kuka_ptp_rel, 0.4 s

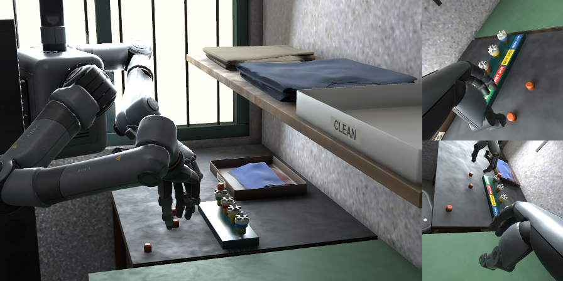R joints -55 21 67 121 -83 98 105, 137 -467 136, -1 -2 -100, 82 58 -2, 46, tips 16 16 124, 26 78 124, 6 78 124, -13 40 66. L joints 89 28 -102 132 31 -62 91, 306 -156 81, -1 1 -100, -63 78 2, 48, tips 17 -14 123, 26 -79 124, 6 -79 125, -13 -40 66. Torso joints 562. Base. Camera -443 -1588 633, 49 83 -26, 86 -51 -1

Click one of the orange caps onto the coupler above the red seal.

R: PTP_REL {A1 -0.05, A2 0.07, A3 0.14, A4 0.06, A5 0.15, A6 0.06, A7 0.12}
R: GRIP(45.5)
L: PTP_REL {A1 -3.99, A2 0.10, A3 -4.25, A4 0.55, A5 -7.57, A6 -0.88, A7 2.08}
L: GRIP(48.4)
SET_torso({t1 -1.1})
